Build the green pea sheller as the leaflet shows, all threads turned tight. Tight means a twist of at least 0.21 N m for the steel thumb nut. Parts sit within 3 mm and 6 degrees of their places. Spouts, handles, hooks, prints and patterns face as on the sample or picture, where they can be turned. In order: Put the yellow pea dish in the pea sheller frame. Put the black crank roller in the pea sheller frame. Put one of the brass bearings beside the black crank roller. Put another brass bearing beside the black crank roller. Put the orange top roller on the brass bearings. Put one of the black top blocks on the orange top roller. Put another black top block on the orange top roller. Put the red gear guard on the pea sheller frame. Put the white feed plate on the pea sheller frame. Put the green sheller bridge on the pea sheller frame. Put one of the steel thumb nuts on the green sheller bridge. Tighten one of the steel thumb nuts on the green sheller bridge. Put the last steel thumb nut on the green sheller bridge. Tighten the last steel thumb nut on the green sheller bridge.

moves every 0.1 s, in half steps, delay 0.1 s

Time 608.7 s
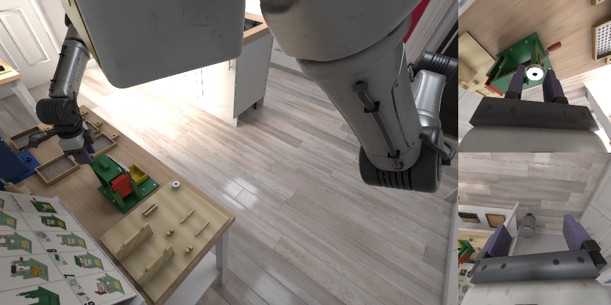C546 R619606379498600507591505459094e570566311 L387641377500600500458500591035e388556449

L498500499500386500500
L499500502500386500500
L500500500500384500500e473482487
L501500498500384500500
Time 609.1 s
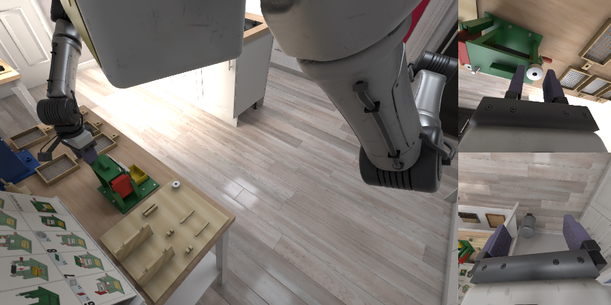C546 R619606379498600507591505459094e570566311 L387641377500600500404500528035e381551446

L501500498500386500500
L500498500500386500500
L499500502500384500500
L500500500500384500500e477482483
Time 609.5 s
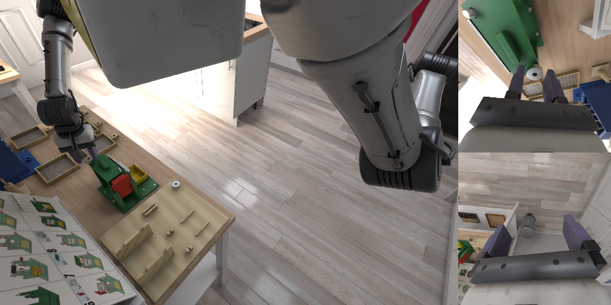C546 R619606379498600507591505459094e570566311 L387641377500600500415500447035e375547442

L500500500500384500500
L501500498501386498500
L500500500500384500500
L498500499500384500500e476482477
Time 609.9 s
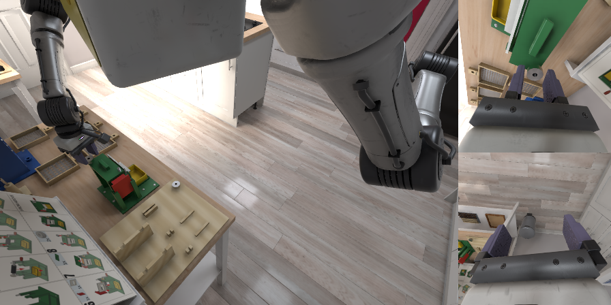C546 R619606379498600507591505459094e570566311 L387641376500600500484500401035e370543437

L499500502500386500500
L500500500500386500500
L500498500500386500500
L501504498500384500500e476480466
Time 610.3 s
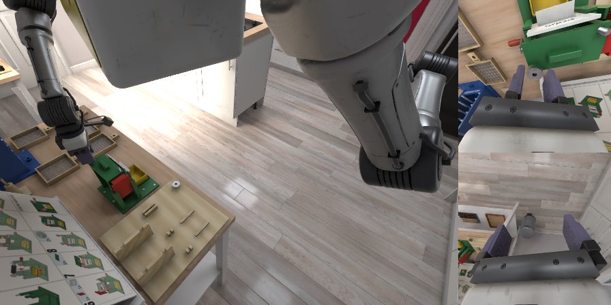C546 R619606379498600507591505459094e570566311 L387641377500600500563500422035e364538431

L500512500500384500500e483490468
L500516500501404498465e492500477
L500510500501446498500e499502490
L500504500500482500500e501502498
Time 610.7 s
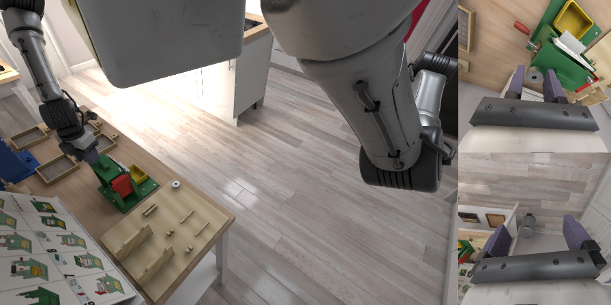C546 R619606379498600507591505459094e570566311 L387643377500600500597500477035e362537426

hold
hold
hold
hold
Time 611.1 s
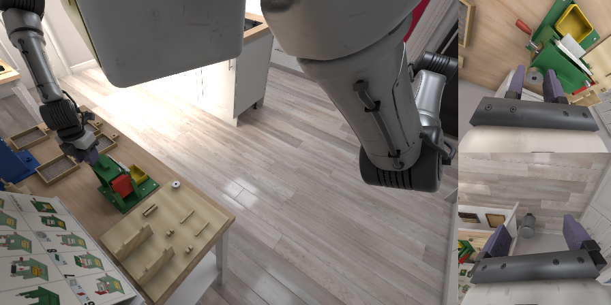C546 R619606379498600507591504459094e570566311 L387643377500600500598500478029e362537426

hold
hold
hold
L502500501500518500500
L502500501500562500500
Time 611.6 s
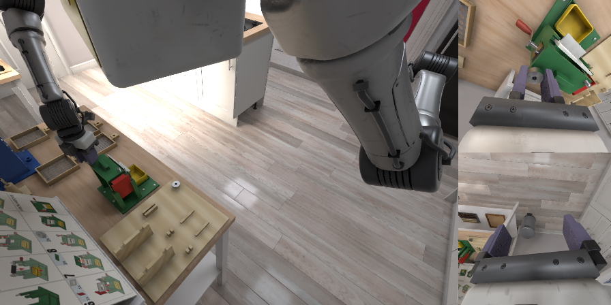C546 R619606379498600507591505459094e570566311 L387643377500600500596500473027e363538427

L502500501500598500500
L502500501500614500500
L502500501500616500500e530526537
L502500501500616500500
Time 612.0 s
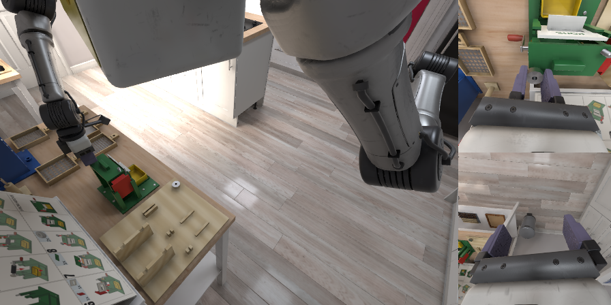C546 R619606379498600507591504459094e570566311 L387644377500600500551500414027e368542434

L502500501500618500500
L502500501500618500500
L503500499500616500500e529522525
L503500499500616500500
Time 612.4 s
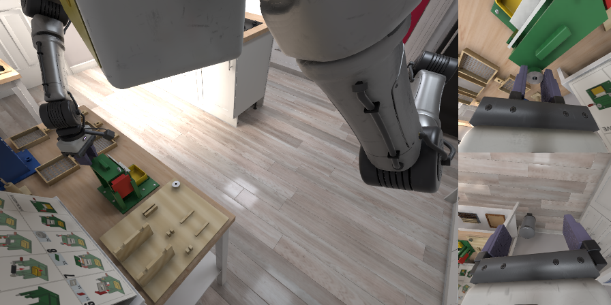C546 R619606379498600507591504459094e570566311 L387644377500600500470500405027e373547439

L503500499500618500500
L503500499500618500500
L503500499500616500500e532522520
L503500499500616500500
